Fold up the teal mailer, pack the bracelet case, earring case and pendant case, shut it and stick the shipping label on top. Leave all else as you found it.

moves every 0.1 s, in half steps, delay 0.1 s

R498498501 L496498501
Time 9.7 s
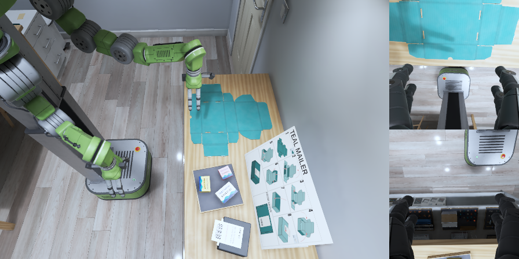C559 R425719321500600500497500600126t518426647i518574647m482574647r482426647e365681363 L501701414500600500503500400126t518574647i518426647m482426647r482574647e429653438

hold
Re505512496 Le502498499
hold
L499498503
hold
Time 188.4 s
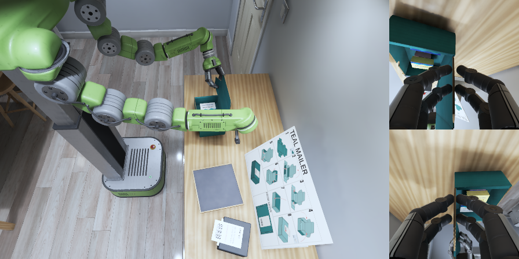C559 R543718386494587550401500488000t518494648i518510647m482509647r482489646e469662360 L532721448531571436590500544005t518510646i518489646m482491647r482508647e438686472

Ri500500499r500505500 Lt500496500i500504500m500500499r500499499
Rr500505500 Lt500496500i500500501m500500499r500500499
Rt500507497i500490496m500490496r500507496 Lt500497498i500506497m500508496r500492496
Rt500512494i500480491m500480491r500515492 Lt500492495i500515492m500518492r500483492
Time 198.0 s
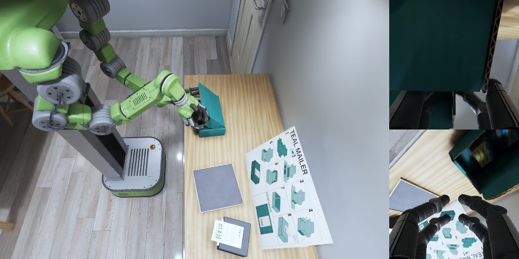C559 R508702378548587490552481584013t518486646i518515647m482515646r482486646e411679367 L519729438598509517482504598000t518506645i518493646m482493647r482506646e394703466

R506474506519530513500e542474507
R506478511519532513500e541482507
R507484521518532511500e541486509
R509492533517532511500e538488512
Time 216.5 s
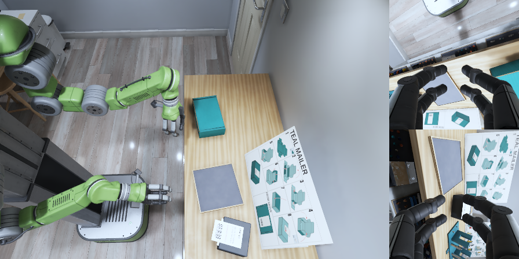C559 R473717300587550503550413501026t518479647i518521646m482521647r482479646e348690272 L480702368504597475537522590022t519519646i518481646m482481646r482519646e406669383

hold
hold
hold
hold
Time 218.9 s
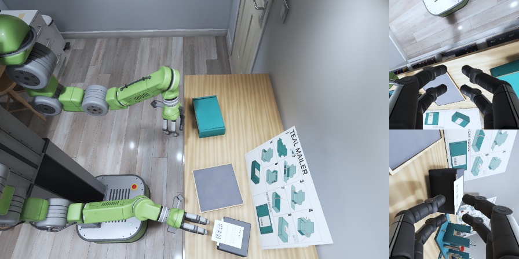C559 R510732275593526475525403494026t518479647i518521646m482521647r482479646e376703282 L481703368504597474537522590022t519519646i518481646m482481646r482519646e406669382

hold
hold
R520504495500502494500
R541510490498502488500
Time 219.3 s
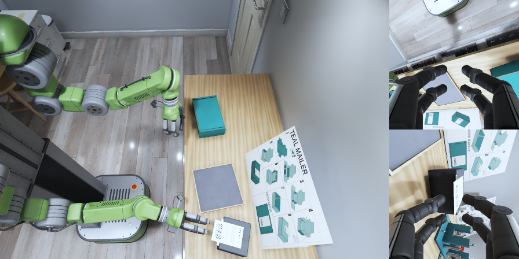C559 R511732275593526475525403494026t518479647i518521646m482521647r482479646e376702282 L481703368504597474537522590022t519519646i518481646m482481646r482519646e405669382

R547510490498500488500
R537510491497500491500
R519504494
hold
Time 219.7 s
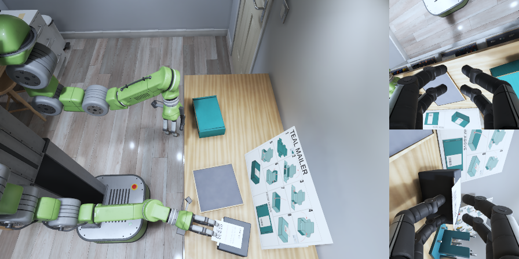C559 R520734273595518474517402495026t518479647i518521646m482521647r482479646e385704283 L481703368504597474537522590022t519519646i518481646m482481646r482519646e406669382

hold
R496498501
Rt500503500i500498500m500497500r500502500
Rt500505500i500496500m500495500r500505500
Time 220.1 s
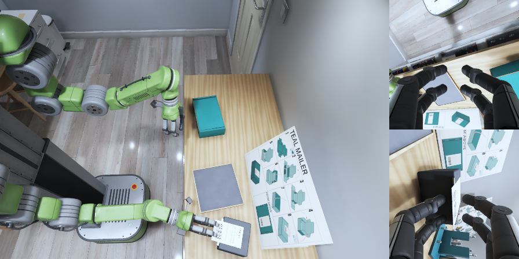C559 R520734273595517474517402495026t518479647i518521646m482521647r482479646e385705283 L481703368504597474537522590022t519519646i518481646m482481646r482519646e405669382

Rt500505500m500495500
Rt500505500i500496500m500495500r500505500
Rt500505500i500496500m500495500r500505500
Rt500505500i500496500m500495500r500505500
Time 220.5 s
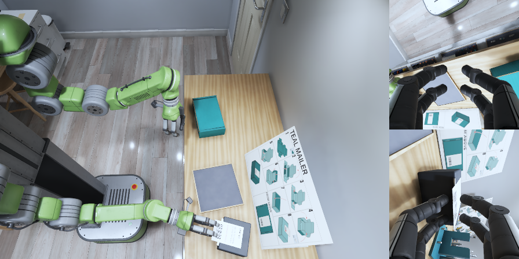C559 R520734273595518474517402495016t518485647i518517646m482516647r482484646e385705283 L481703368504597474537522590022t519519646i518481646m482481646r482519646e406669382

Rt500505500i500496500m500495500r500505500
Rt500505500i500496500m500495500r500505500
Rt500505500i500496500m500495500r500505500
Rt500505500i500496500m500494500r500505500
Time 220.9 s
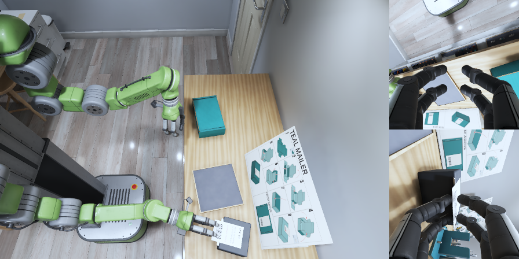C559 R520734273595517474517402495007t518490647i518513646m482511647r482489647e385705283 L481703368504597474537522590022t519519646i518481646m482481646r482519646e405669382

Rt500504500i500496500m500495500r500505500
Ri500496500
Rt500500499i500495500m500499499r500501500
Rt500506497i500492497m500489495r500509496
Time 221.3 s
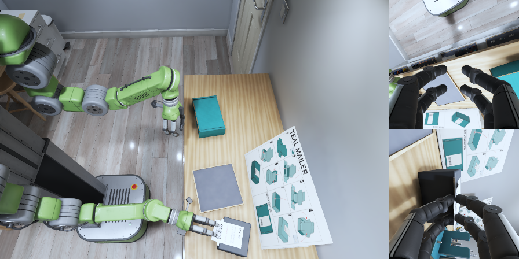C559 R520734273595517474517402495000t518494647i518509647m482508648r482493647e385705283 L481703368504597474537522590022t519519646i518481646m482481646r482519646e405669382

Rt500516491i500479488m500475486r500523487
Rt500525485i500469479m500464476r500534477
Rt500526484i500467477m500462473r500536474
Rr500535475
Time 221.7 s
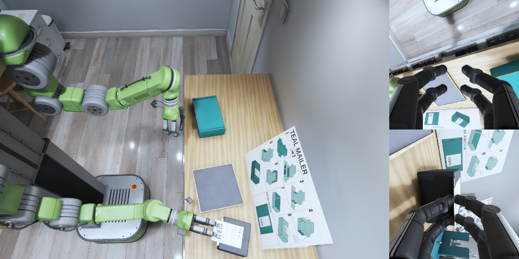C559 R520734273595517474517402495000t518496646i518506646m482506647r482495646e386704283 L481703368504597474537522590022t519519646i518481646m482481646r482519646e406669382

hold
Rr500533476
R496498499
R492494501
R484490503
R477484506
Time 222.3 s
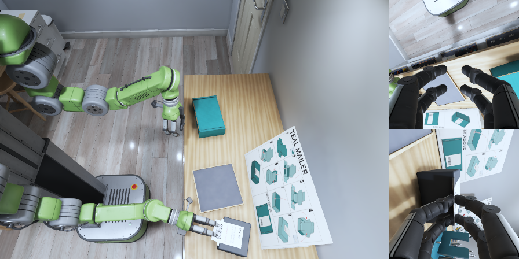C559 R520733272595517474517402496000t518496646i518506646m482506646r482496646e385704283 L481703368504597474537522590022t519519646i518481646m482481646r482519646e405669382

R475476507
R471470508
R467466507
R461460509500500500500
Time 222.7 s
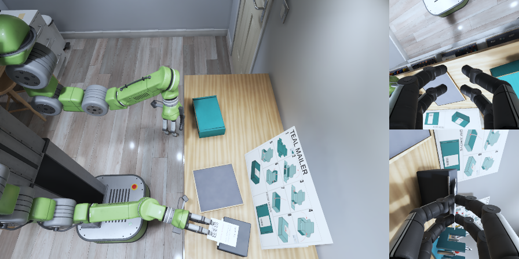C559 R515729274595518474517402495000t518497646i518506646m482505646r482496646e380704282 L481703368504597474537522590022t519519646i518481646m482481646r482519646e405669382

R458458512501500504500
R467456509503500508500
R480458505503500509500
R492472503
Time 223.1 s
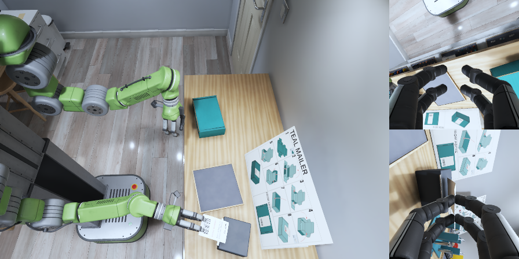C559 R508723276595520475519402495000t518497646i518506646m482505646r482496646e372702281 L481703368504597474537522590022t519519646i518481646m482481646r482519646e406669382

R498488501501500504500
hold
hold
B500501500
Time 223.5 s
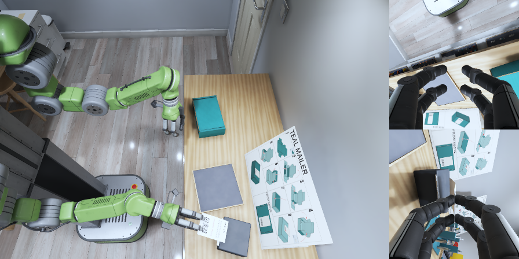C559 R507718276594525475524403493000t518497646i518506646m482505646r482496646e371701281 L481703368504597474537522590022t519519646i518481646m482481646r482519646e406669382

B502507500
B506517500
B510530500
B514542500
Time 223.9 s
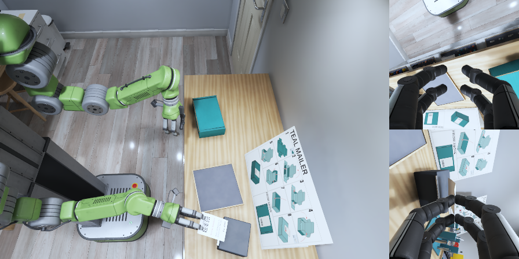C559 R507718278594524475523403493000t518497646i518506646m482505646r482496646e372701284 L481702370505597475537522590022t519519646i518481646m482481646r482519646e406669385

B517551501
B519557501
B520560501
B520561500
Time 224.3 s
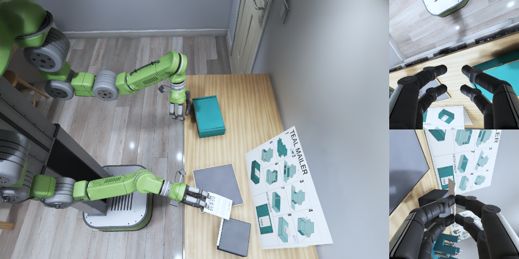C559 R514718299594524475524403493000t518497646i518506646m482505646r482496646e379701304 L488703392504597474536522590022t519519646i518481646m482481646r482519646e413669405

R494500496 B519557500
B517551500
B514543501
B510532501
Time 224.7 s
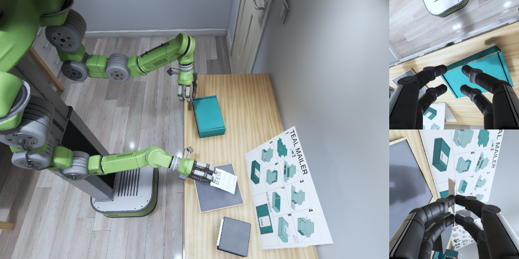C559 R521718324594524475524403494000t518497646i518506646m482505646r482496646e385701328 L495703416504596474536523590022t519519646i518481646m482481646r482519646e420669428

B506520500
hold
hold
hold
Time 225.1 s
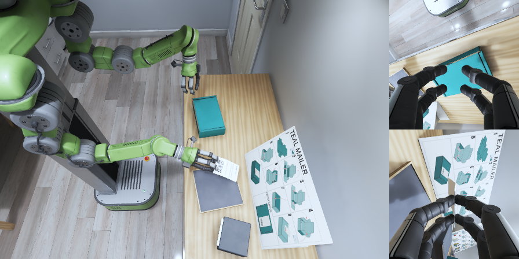C559 R524718334594524475524403494000t518497646i518506646m482505646r482496646e388701338 L498703426504596474536523590022t519519646i518481646m482481646r482519646e422669438

hold
hold
hold
hold
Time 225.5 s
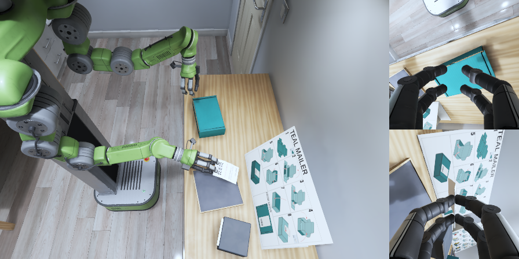C559 R523718331594524475523403493000t518497646i518506646m482505646r482496646e388701337 L497703424504597475536522590022t519519646i518481646m482481646r482519646e422669438

hold
hold
R497498497
Lt500502500i500498500m500498500r500502500
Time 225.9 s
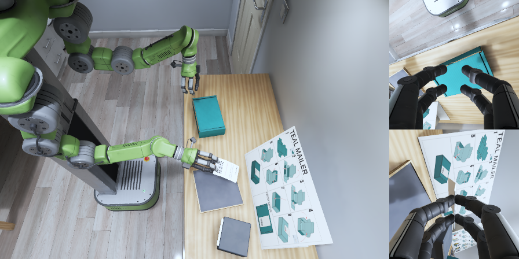C559 R523718333594524475524403493000t518497646i518506646m482505646r482496646e388701337 L498703425504597474536522590022t519519646i518481646m482481646r482519646e422669438

R491500530500494500500 L520510502503490501500t500503500i500497500m500497500r500503500
R482500572501488502500 L547528507504476505500
R477500599501482502500 L565538510507466508500
R478498603499480503500 L571540510507464508500
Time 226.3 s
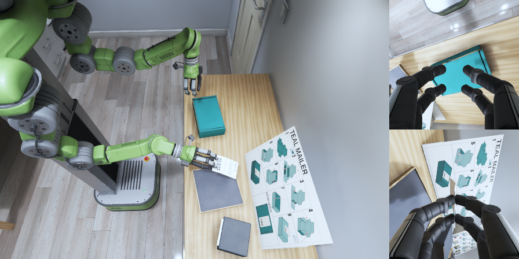C559 R522718339594525479524403494000t518497646i518506646m482505646r482496646e387701337 L502705425504597476529522593027t519521646i518479646m482479647r482521646e426669438

R476500603499480503500 L570540508509462508500
R474500602501480502500 L568540508509462508500
R474500602501480502500 L568538508508464506500
R474500602501480502500 L568538508508464504500
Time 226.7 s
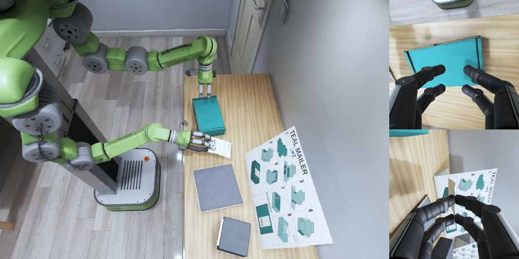C559 R517718361596526491526404498000t518497646i518506646m482505646r482496646e386701335 L517714427502598482502518598028t519522646i518478647m482478647r482522646e440668437

R474500604501480502500 L549526507507472502500
R476502603501480502500 L520510504
R475502606501480502500
R474502604501480504500 L496500499
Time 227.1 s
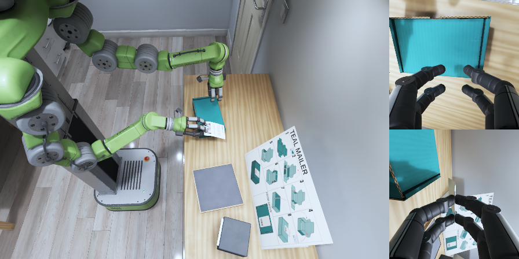C559 R512719382596528504528404501000t518497646i518506646m482505646r482496646e388701335 L527720428502599486484514598028t519522646i518478647m482478647r482522646e449665437

R482510601499484504500
R492522600499488504500
R499522572
R498512532
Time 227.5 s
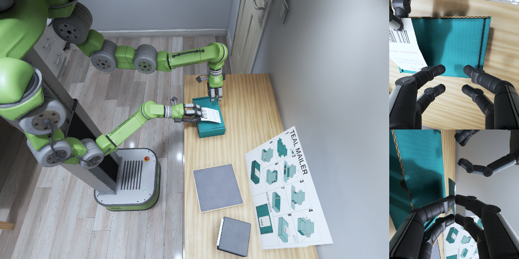C559 R509721403594530514529405504000t518497646i518506646m482505646r482496646e395701341 L527720428503599487484513598028t519522646i518478647m482478647r482522646e448666437

R498502505501498502500
hold
hold
hold
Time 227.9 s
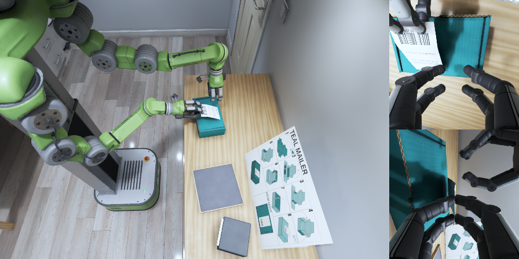C559 R509723408594531515530405505000t518497646i518506646m482505646r482496646e396701342 L527720429503599487484514598028t519522646i518478647m482478647r482522646e448666437

hold
hold
R500500500 L498500501
hold
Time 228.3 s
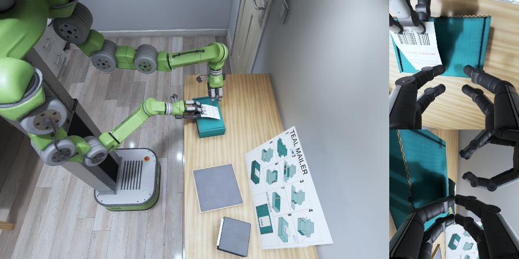C559 R509723408594531515531405505000t518497646i518506646m482505646r482496646e396701342 L527720428503599487484513598028t519522646i518478647m482478647r482522646e448666437

hold
hold
R495510498 L501512460506500513500
R495522498 L504528420512502523500
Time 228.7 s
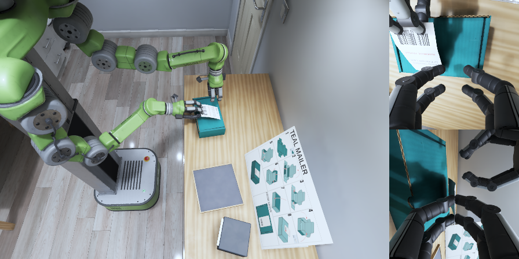C559 R509723408594531515530405505000t518497646i518506646m482505646r482496646e396701343 L527720428502599487484513598028t519522646i518478647m482478647r482522646e448666437

R497528497 L504546406517502524500
R499524498 L501556422516502516500
R497516499 L496550453511500507500
L496532482
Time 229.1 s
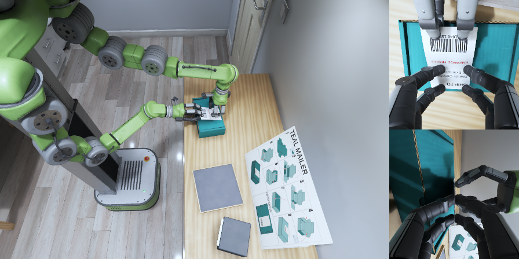C559 R509728407594531515531405505000t518497646i518506646m482505646r482496646e396702342 L528729413487599496484501599028t519522646i518478647m482478647r482522646e459658426

L494516500
hold
L495512504i500499501
Lt499500501
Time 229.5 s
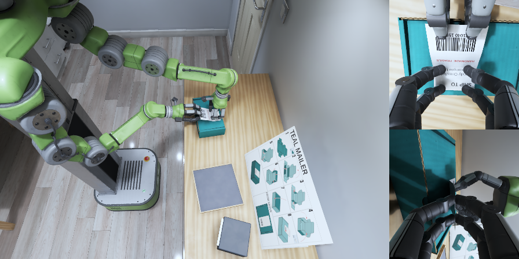C559 R508729407594531515531405505000t518496646i518506646m482506646r482496646e396702342 L528732411487599498484500599027t519522646i518479646m482478646r482522646e461658424

Rt500523485i500467476
Rt500518490i500474484m500471482r500526484 L494512502t500497499i500506499m500506499r500494499
R500494500t500506497i500490496m500489495r500510496 Lt500494498i500508498m500509498r500491498
R500492500t500499500i500501500m500501500r500499500 Lt500496499i500506499m500506499r500494499
